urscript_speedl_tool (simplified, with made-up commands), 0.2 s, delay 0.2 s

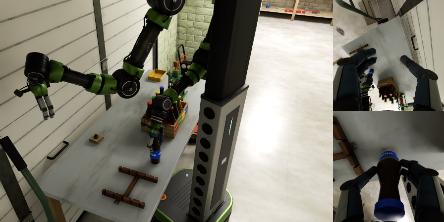R -38 934 1049, -1 100 0, 46 0 89, 48, tips 0 -32 145, 12 32 147, -12 33 147. L -476 628 904, 0 100 0, -63 0 78, 54, tips 0 36 146, 12 -35 147, -12 -35 147. Base. Camera 1040, 1 56 83, 100 -2 0

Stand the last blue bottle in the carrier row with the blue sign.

right: speedl(in_tool([0.002, 0.001, -0.067, 0.00, 0.00, 0.00]), a=5)
right: rq_move(193)
right: set_thumb([0.000, 0.000, 0.000])
right: set_index([0.000, 0.000, 0.000])
right: set_middle([0.000, -0.007, -0.001])
left: speedl(in_tool([0.000, 0.000, 0.000, 0.00, 0.00, 0.00]), a=5)
left: rq_move(146)
left: set_thumb([0.000, 0.000, 0.000])
left: set_index([0.000, 0.000, 0.000])
left: set_middle([0.000, 0.000, 0.000])
set_base([0.000, 0.000, 0.00])
